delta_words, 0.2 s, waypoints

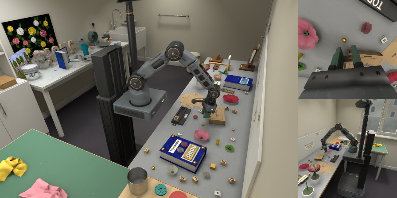R 331 788 1050, -16 98 10, -10 -11 99, 25. Base. Camera 1677, -3 53 85, 100 5 0

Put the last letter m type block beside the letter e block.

R left 20 away 10 tipaway 10 cw 17 tipleft 2 close 5 B500500500
